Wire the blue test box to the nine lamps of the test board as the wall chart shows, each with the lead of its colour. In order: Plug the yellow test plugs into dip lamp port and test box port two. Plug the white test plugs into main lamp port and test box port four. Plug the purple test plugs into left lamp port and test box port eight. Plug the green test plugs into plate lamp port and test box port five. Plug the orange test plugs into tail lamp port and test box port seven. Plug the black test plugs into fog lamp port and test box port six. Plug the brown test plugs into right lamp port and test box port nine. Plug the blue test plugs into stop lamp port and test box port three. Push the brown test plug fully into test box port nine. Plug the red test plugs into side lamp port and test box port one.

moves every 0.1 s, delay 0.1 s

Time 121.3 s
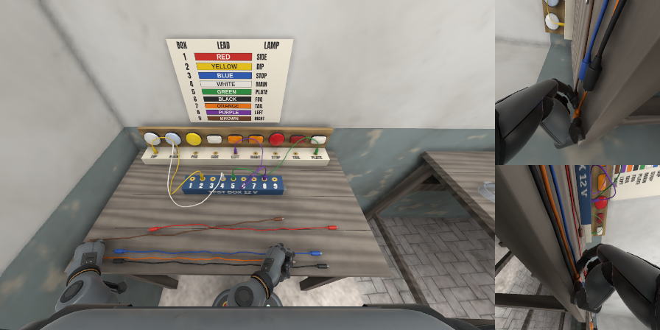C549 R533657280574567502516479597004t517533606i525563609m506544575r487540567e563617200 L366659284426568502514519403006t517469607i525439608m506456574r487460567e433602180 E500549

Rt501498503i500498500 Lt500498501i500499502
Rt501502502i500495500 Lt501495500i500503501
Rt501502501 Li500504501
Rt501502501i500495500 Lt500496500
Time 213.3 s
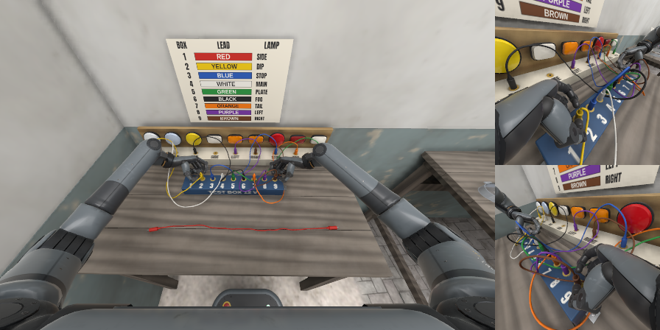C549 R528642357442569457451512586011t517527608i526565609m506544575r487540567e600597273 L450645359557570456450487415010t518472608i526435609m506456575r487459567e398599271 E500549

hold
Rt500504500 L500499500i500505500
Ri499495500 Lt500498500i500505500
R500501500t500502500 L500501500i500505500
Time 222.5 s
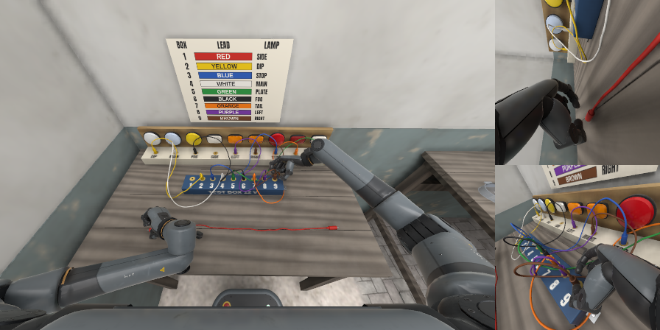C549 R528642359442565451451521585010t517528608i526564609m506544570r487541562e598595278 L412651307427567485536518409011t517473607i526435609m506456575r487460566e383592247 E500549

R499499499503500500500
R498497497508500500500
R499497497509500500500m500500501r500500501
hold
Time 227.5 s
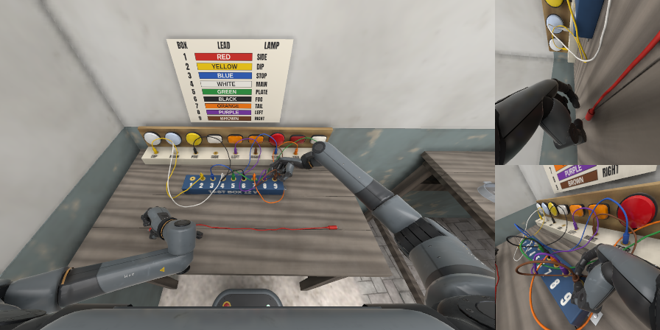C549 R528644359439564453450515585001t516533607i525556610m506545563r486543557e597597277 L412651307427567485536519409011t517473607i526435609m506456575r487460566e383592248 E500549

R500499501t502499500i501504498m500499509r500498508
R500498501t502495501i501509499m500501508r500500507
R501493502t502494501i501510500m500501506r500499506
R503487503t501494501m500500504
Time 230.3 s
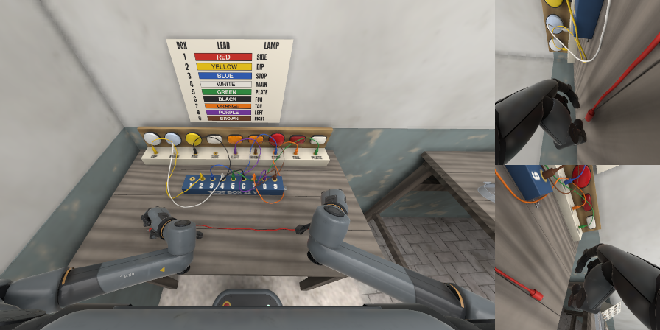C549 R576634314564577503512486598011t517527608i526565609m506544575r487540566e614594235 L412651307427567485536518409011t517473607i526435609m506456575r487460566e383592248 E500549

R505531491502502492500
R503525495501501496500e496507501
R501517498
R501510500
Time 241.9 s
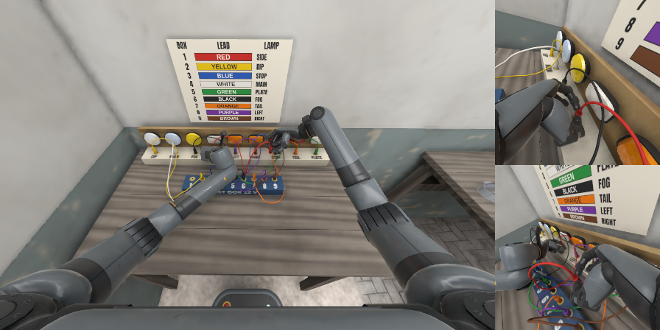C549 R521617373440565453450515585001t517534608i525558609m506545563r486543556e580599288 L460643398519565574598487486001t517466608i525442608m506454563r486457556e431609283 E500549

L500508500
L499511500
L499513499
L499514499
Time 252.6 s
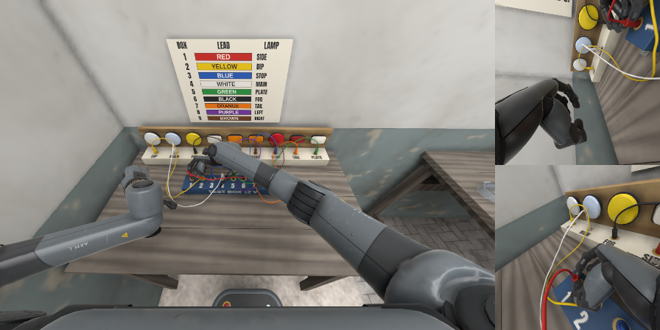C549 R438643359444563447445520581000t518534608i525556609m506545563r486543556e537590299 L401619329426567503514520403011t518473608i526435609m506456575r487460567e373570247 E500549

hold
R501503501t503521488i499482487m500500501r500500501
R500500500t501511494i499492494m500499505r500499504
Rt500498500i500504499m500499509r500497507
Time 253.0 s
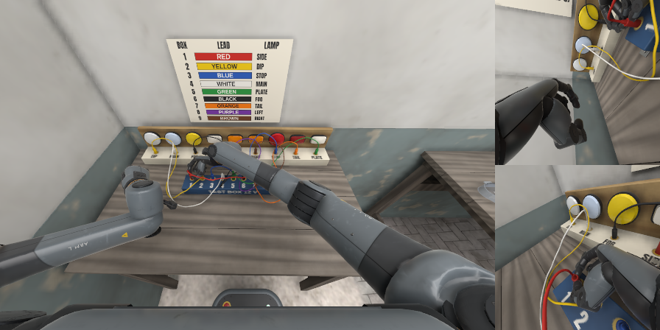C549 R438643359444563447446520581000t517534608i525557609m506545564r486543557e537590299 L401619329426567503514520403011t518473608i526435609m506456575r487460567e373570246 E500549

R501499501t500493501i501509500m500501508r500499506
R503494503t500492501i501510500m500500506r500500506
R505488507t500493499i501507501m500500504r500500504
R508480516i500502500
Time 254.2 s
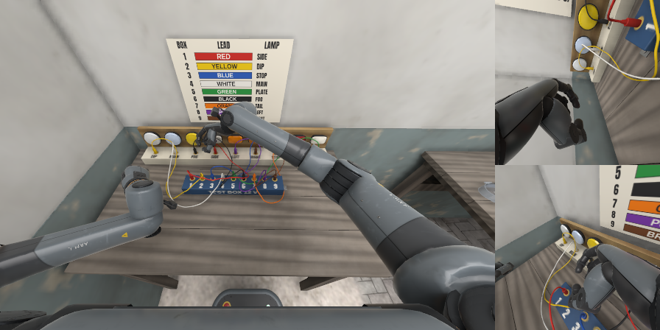C549 R457609366449572452451521585011t518527607i526565609m506544575r487540566e556580306 L401620329426567503514519403011t518473608i526435609m506456575r487460567e373570246 E500549

R555481473506505484500
R555484473506505483500
R556486473506505481500
R557489475506505480500
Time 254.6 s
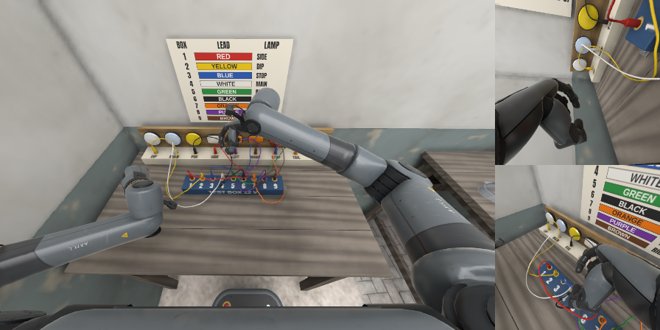C549 R481601355465587465465523591011t518527607i526565609m506544575r487540566e580577302 L401620329426567503514519403011t518473608i526435609m506456575r487460567e373570246 E500549

R557491476507506479500e537478486
R556494476508506478500e532476486
R555496478508507477500
R553499480508507476500
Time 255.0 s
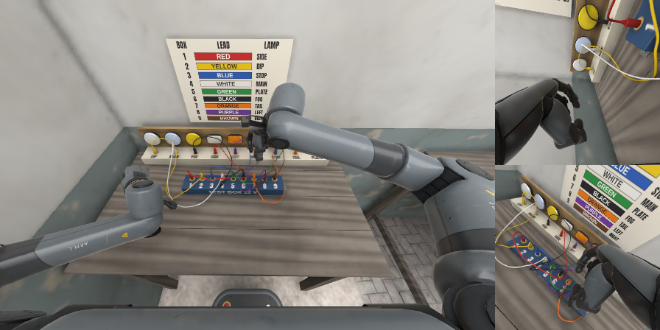C549 R507598345491597479481519596011t518527607i526565609m506544575r487540566e597568295 L401620329426567503514519403011t518473608i526435609m506456575r487460567e373570246 E500549

R550501481508507476500
R547503483508507476500
R545505485508507476500
R545507486508508476500
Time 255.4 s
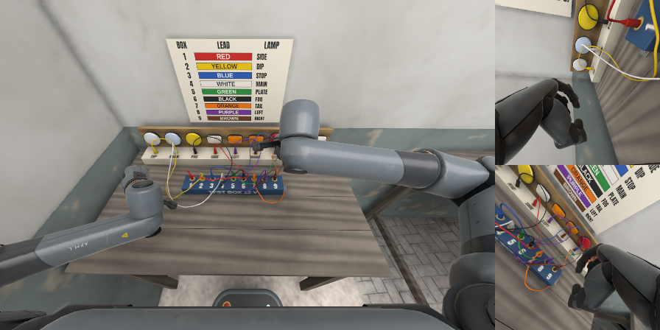C549 R530598338523597491498509600011t518527607i526565609m506544575r487540566e605562289 L401620329426567503514519403011t518473608i526435609m506456575r487460567e373570246 E500549

R544509486508508476500
R543512486508507477500e507496492
R540516487508507478500e506488495
R537521489507506480500e501474502
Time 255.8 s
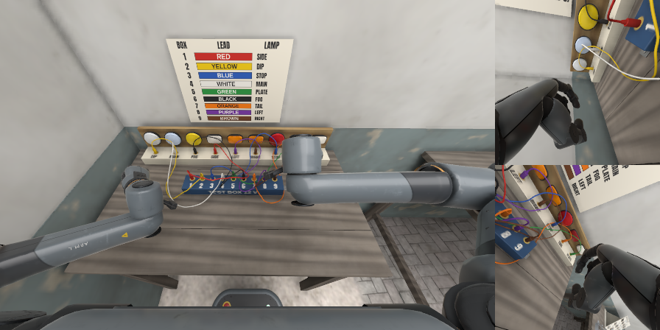C549 R550602332554584499511495599011t518527607i526565609m506544575r487540566e610559285 L401620329426567503514519403011t518473608i526435609m506456575r487460567e373570246 E500549

R534526490506505482500e496466507 Le500500500
R528528491505505486500e491472512
R519528494503503491500e489487512
R511525497501502495500e493501509
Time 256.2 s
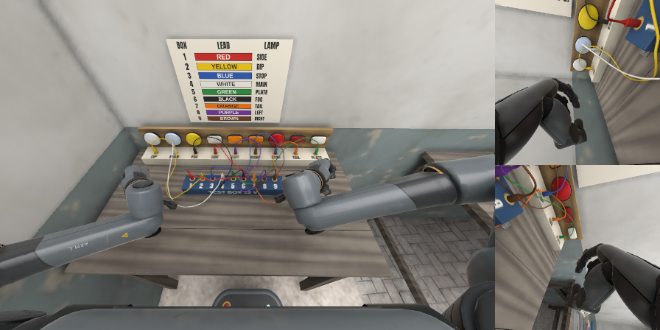C549 R564613328572569501515482597011t518527607i526565609m506544575r487540566e608547287 L401620329426567503514519403011t518473608i526435609m506456575r487460567e373570246 E500549

R505519498e494508505
R502512498500500500500e497505502
R500505499
R499501500500500500500
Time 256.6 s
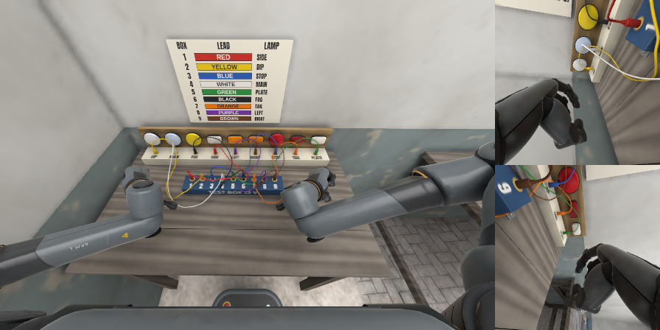C549 R566620327574567501516481597011t518527607i526565609m506544575r487540566e606549290 L401620329426567503514519403011t518473608i526435609m506456575r487460567e373570246 E500549

hold
R500500500
hold
hold
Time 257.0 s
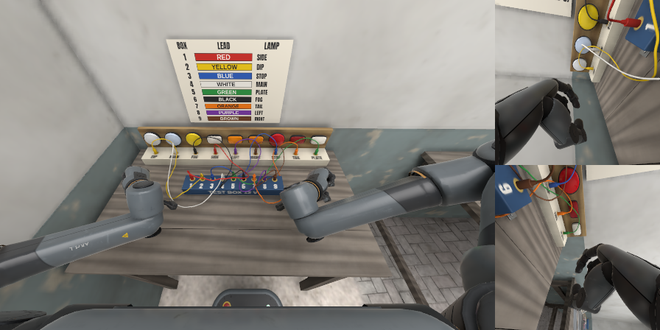C549 R566620327574567501516481597011t518527607i526565609m506544575r487540566e606549290 L401620329426567503514519403011t518473608i526435609m506456575r487460567e373570246 E500549

hold
hold
hold
hold
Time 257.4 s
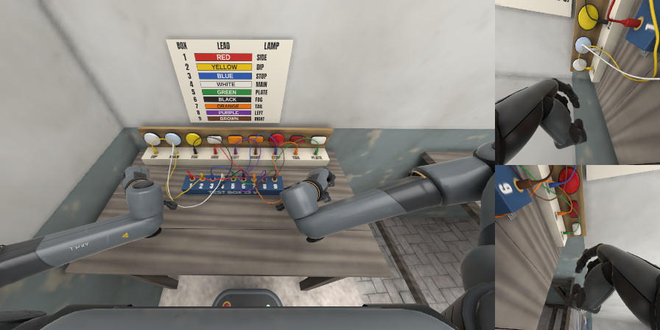C549 R566620327574567501516481597011t518527607i526565609m506544575r487540566e606549290 L401620329426567503514519403011t518473608i526435609m506456575r487460567e373570246 E500549

hold
hold
hold
hold
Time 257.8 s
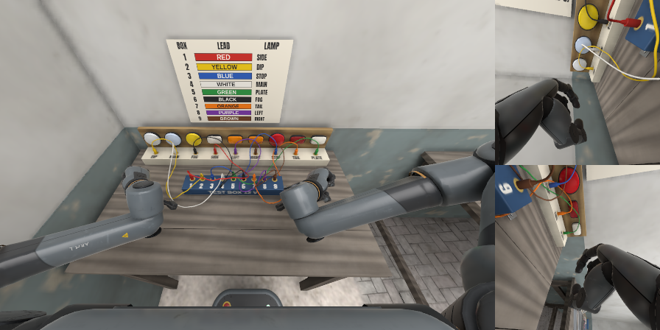C549 R566620327574567501516481597011t518527607i526565609m506544575r487540566e606549290 L401620329426567503514519403011t518473608i526435609m506456575r487460567e373570246 E500549

done
